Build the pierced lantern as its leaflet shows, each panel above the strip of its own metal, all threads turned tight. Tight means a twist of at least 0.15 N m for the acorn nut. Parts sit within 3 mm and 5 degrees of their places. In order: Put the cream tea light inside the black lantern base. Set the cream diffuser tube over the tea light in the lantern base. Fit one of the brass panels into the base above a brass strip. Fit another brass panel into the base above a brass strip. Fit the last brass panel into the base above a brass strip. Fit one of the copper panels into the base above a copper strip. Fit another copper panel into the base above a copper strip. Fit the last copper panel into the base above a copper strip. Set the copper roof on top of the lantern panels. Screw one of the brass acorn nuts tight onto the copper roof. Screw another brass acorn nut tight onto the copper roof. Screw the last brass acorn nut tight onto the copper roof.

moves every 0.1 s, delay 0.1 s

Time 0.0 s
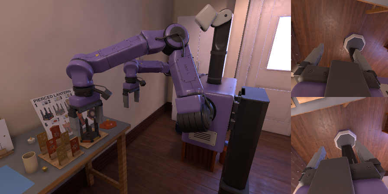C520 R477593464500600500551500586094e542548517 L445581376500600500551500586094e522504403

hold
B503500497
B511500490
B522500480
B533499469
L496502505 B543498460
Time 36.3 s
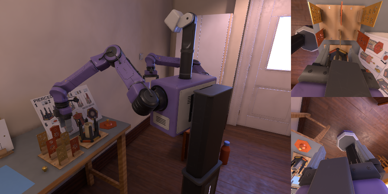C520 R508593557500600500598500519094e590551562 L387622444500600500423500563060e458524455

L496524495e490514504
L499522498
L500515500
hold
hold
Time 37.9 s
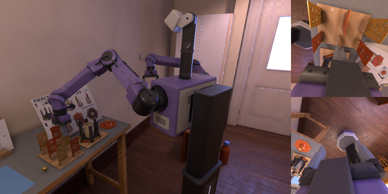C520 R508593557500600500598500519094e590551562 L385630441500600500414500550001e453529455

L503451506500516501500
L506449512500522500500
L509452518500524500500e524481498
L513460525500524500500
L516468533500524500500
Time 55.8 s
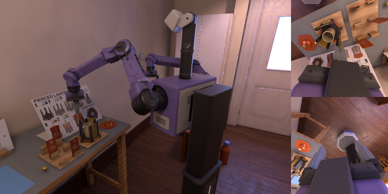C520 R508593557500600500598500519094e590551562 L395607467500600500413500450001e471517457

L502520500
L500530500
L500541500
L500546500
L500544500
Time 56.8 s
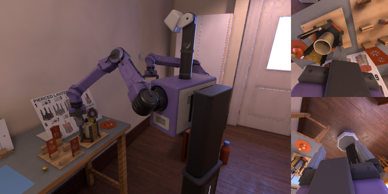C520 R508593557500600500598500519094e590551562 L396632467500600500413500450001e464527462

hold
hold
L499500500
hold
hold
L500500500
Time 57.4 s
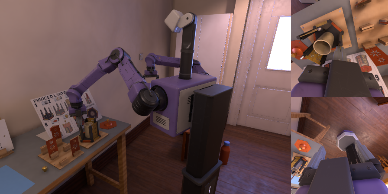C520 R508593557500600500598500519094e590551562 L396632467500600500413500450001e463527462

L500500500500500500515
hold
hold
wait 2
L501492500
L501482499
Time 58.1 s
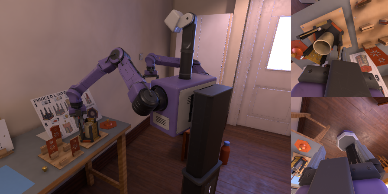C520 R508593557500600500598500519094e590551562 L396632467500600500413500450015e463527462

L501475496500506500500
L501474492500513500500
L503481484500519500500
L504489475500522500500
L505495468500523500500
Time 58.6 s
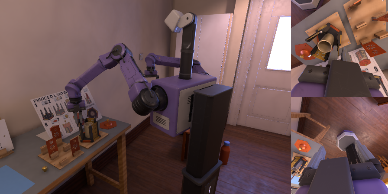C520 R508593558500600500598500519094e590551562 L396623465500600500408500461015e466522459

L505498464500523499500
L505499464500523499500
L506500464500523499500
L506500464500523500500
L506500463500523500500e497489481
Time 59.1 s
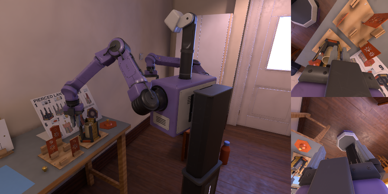C520 R508593557500600500598500519094e590551562 L399622449500600501400500498015e465516450

L506500464500523500500
L505501465499522500500
L505505469499522500500
L504511474499522500500
L503517482500521500500
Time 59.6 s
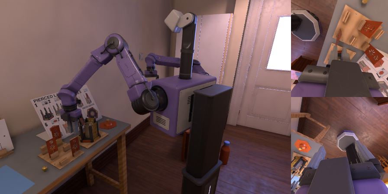C520 R508593557500600500598500519094e590551562 L402623435500600500405500531015e463511442

L501522489500519500500
L500525495500513500500
L500525498
L500519500
L500511500
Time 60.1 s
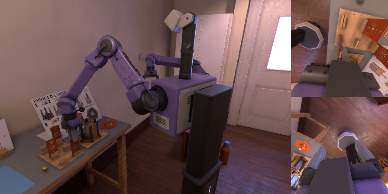C520 R508593557500600500598500519094e590551562 L402631431501600500413500550015e457513437

hold
hold
L501500500
hold
hold
L500500500500501500484
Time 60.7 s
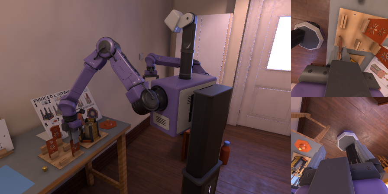C520 R508593557500600500598500519094e590551562 L402634431500600500413500550015e455514437

hold
hold
hold
L500499500
L500490500
L500478500
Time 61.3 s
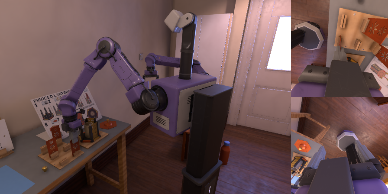C520 R508593557500600500598500519094e590551562 L402634431500600500414500551001e455514436

L501469500500506500500
L501466501500514500500
L502467503500521500500
L502469505500524500500
L502471507500525500500
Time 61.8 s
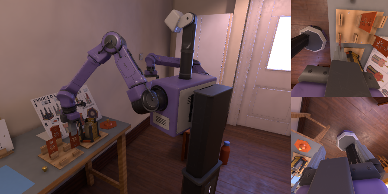C520 R508593557500600500598500519094e590551562 L403621432500600500423500564001e462509435

L503473509500525500500
L504475512500525500500
L506477514500525500500
L506479516499525500500
L507480519500525500500
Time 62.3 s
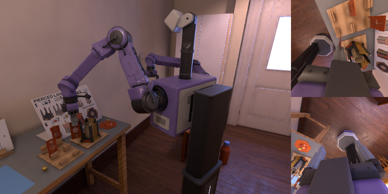C520 R508593557500600500598500519094e590551562 L404611436500600500452500588001e469504430

L507482521500525499500
L508484523500524499500
L509487525500524500500
L510489527500524500500
L511490529500525500500
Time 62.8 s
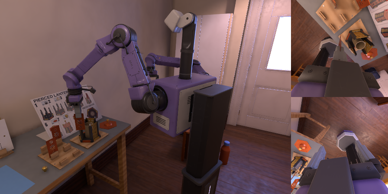C520 R508593557500600500598500519094e590551562 L407604445500600500483500599001e474502428

L511491531500525500500
L512492532500525500500
L512493533500525500500
L512493533501525500500
L512493533501524500500
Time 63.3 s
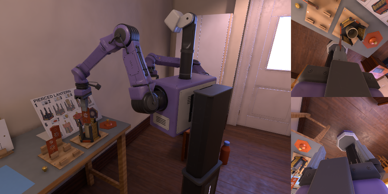C520 R508593557500600500598500519094e590551562 L412600459500600499524501597001e476501428

L512493532501524500500
L511493532500524500500
L511496530500525499500
L510499528500525500500
L509505524500525500500
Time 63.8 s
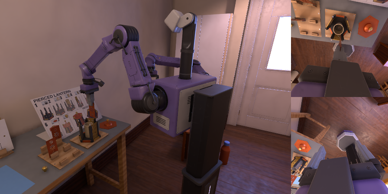C520 R508593557500600500598500519094e590551562 L416598473500600500557500582001e475501429

L507510519500525500500
L505515514501523500500
L504519510501522500500
L502519506501518500500
L501518503500513500500
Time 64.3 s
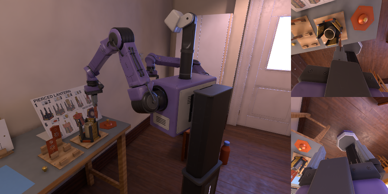C520 R508593557500600500598500519094e590551562 L419603480500600500582500557001e471503430

L501513501500508500500
hold
L500503499500501500500
hold
L500500499
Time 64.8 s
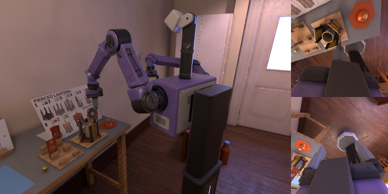C520 R508593558500600500598500519094e590551562 L419607481500600500587500549001e467505431

hold
hold
L498500499
L496501498500499500500
L496504498
L497509499
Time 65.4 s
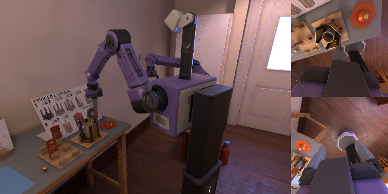C520 R508593557500600500598500519094e590551562 L418608480500600500587500550001e467505431

L499519500
L500530500
L500541500
L500546500
L500543500
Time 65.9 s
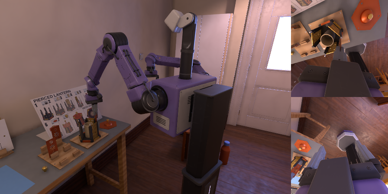C520 R508593557500600500598500519094e590551562 L418619480500600500587500550001e463508434

L500536500
L500525500
L500516500
hold
L500503500
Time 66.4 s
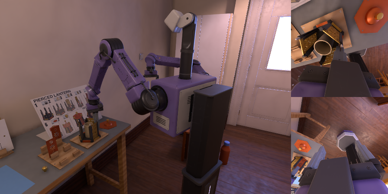C520 R508593557500600500598500519094e590551562 L418632480500600500587500550001e458514440

hold
hold
L500501500500500500515
hold
hold
hold
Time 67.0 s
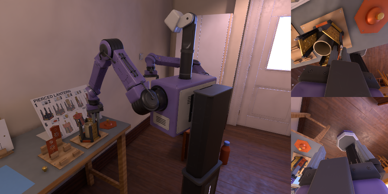C520 R508593557500600500598500519094e590551562 L418632480500600500587500550015e457515441

L501498500
L500489500
L500479500500501500500
L496469498500507500500
L491467494500514500500
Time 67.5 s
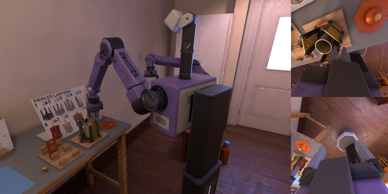C520 R508593558500600500598500519094e590551562 L417628480500600500587500549015e459513439

L481473488500520500500
L471482483500522499500
L462491479500523499500
L456497477500523500500
L454500475500523500500
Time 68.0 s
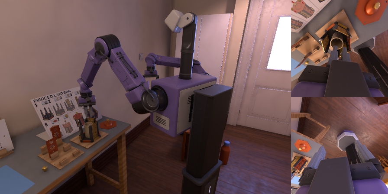C520 R508593557500600500598500519094e590551562 L407619474501600500598499522015e455511429

L454501474500523500500
L455500474500523500500
L455500474500522501500
L454501475500522501500
L454501475500523501500
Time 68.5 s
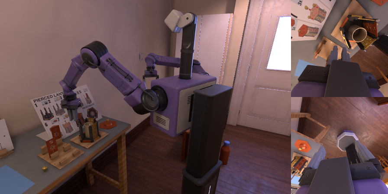C520 R508593557500600500598500519094e591551562 L388619463501600501599499488015e444519418

L454501475499523501500
L456502476499522501500
L464509480500520501500
L475516486500517500500
L487522492500512500500
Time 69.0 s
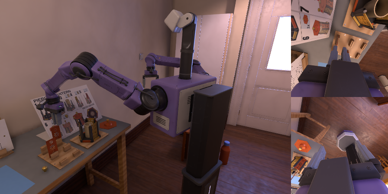C520 R508593557500600500598500519094e591551562 L370620452501600500590499457015e435530412

L495523497
L499517500
L500510501
hold
hold
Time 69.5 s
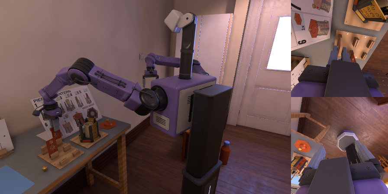C520 R508593558500600500598500519094e590551562 L368628451501600500586499450015e432536412

hold
L500500500500500501484
hold
L500499500500500500500
hold
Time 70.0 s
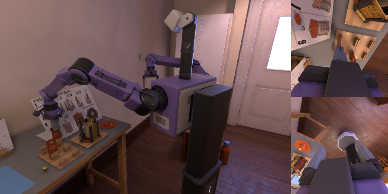C520 R508593557500600500598500519094e590551562 L368628451500600500586500450001e432535412

L500498500
L500490500
L501478500
L504462503
L508450507
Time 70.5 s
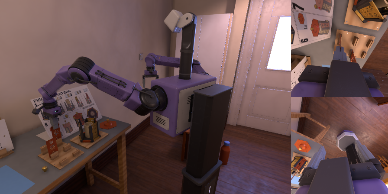C520 R507593557500600500598500519094e590551562 L368625451500600500587500450001e433534412

L517448517
L525453526
L534465536500500500500
L540475542
L544482545
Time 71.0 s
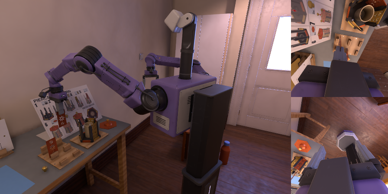C520 R508593557500600500598500519094e590551562 L375606459500600500586500450001e440524413

L544487545
L540495541500500500500
L534504535
L523514524
L512519513
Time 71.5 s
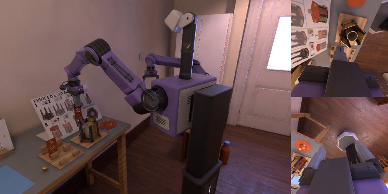C520 R508593558500600500598500519094e590551562 L392602477499600500587501450001e447517421

L504516504
hold
hold
hold
hold
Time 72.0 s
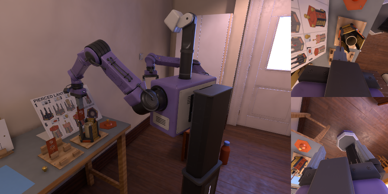C520 R508593557500600500598500519094e590551562 L395607481500600500587500450001e446518424

L500500500
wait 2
L502501499
L505502498
L505505497
L503509498
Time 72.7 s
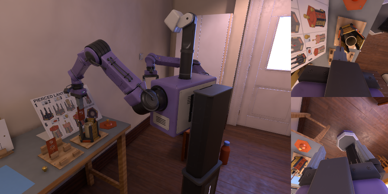C520 R508593557500600500598500519094e590551562 L395607481500600500587500450001e447517424

L501519499e493507501
L500530500
L500541500
L500546500
L500543500
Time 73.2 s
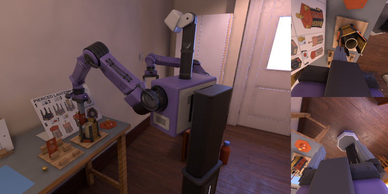C520 R508593557500600500598500519094e590551562 L396615480500600500587500450001e444520425

L500536500
L500525500
L500516500
hold
hold
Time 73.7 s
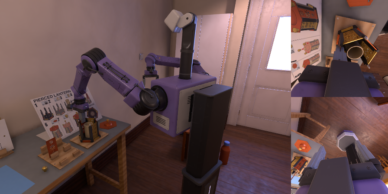C520 R508593557500600500598500519094e590551562 L396631480500600500587500450001e440526429

hold
hold
L500502500500500500515
hold
hold
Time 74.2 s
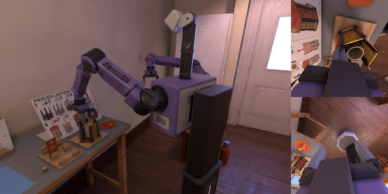C520 R508593557500600500598500519094e590551562 L396632480500600500587500450016e440527429

hold
L501497500
L501488500
L500477498
L496466490
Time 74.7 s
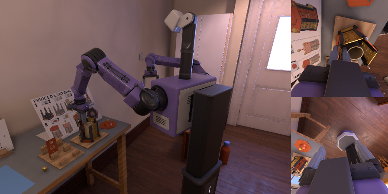C520 R508593557500600500598500519094e590551562 L396631480500600500587500450015e440526429

L491463478
L484473461
L479488447
L476500439
L475504437
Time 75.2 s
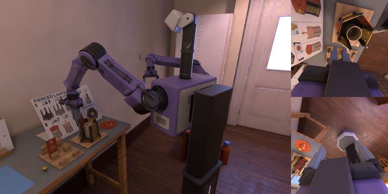C520 R508593558500600500598500519094e590551562 L392619469499600500587501450015e442521418

L475505437
L475504436
L476504436
L476505437e497513464
L478512445
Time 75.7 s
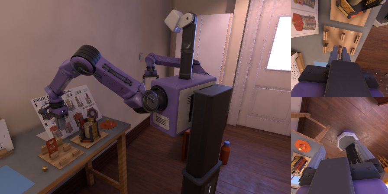C520 R508593557500600500598500519094e590551562 L381621439500600501587501450015e441523401

L482519456
L489525472
L495525487
L499518496
L500510500
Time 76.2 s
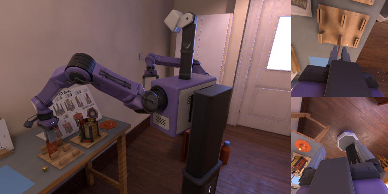C520 R508593557500600500598500519094e590551562 L375630424500600500586500450015e439529392

hold
hold
hold
L500500500500500499484
hold
hold
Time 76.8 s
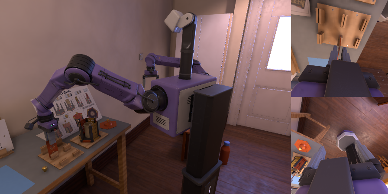C520 R508593557500600500598500519094e590551562 L375631424500600500587500450011e438531392

hold
L500498500
L500488500
L501476501500501501500e509485502
L505468505500508501500e514478507
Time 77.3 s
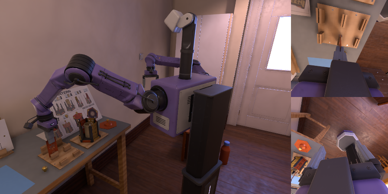C520 R507593557500600500598500519094e590551562 L375629424501600500587500450001e438530392

L511466511500516500500e516474513
L518471520500522500500e517473517
L525476527500524500500e517476515
L528481530500524500500e516480510
L530482531500524500500e514485504
